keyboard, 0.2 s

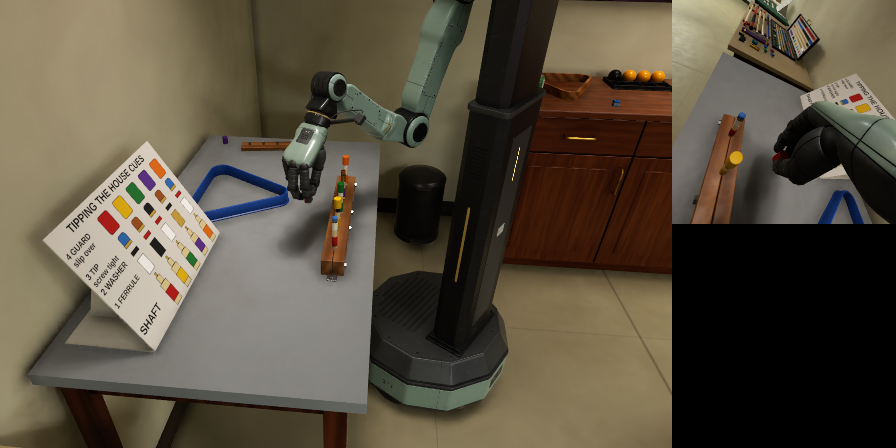R -63 615 1064, 0 100 0, -53 0 -85, 9, tips 20 42 148, 31 70 150, 8 71 149, -14 52 67. Base. Camera 767, 0 55 83, 100 -1 0

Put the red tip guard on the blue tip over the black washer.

> d28 r13 s36 q4 x9
